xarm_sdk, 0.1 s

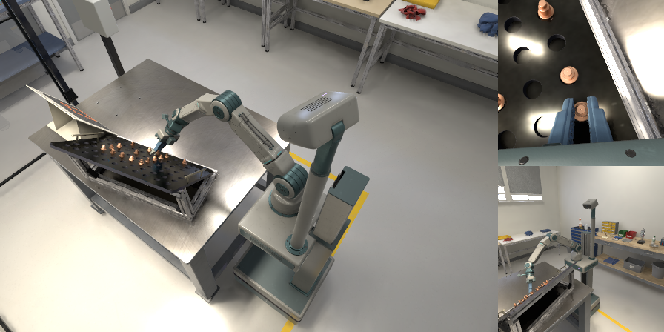R 749 117 97, 36 57 -74, -11 -76 -64, 15. Base. Camera -199 626 1284, 35 -47 -81, -81 -59 -1
arm.set_servo_cartesian([748.7, 117.4, 97.2, -139.1, -12.3, -18.3])
arm.set_gripper_position(113)
base.move(0.0, 0.0, 0.0)

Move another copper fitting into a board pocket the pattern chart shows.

arm.set_servo_cartesian([745.9, 119.0, 96.1, -138.1, -16.6, -21.8])
arm.set_gripper_position(0)
